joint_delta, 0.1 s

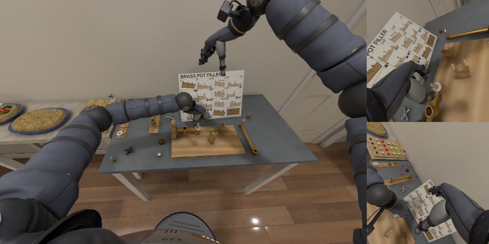R joints 101 21 -70 75 87 -79 11, 611 -18 410, 0 0 -100, 71 71 0, 96, tips 15 -12 123, 21 106 124, 4 106 125, -13 107 122, -28 104 102. L joints 73 25 -83 92 52 -60 39, 591 4 117, 0 0 -100, -85 53 0, 39, tips 15 -20 124, 24 -74 126, 7 -73 125, -10 -40 66, -21 -39 59. Torso joints 759. Base. Camera 129 13 610, 67 11 -73, 16 -99 0

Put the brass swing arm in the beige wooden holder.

R500499500499500500500500t500500500r500500500 L522529519530541481470499t500500500i500500500m500500500r500500500l500500500
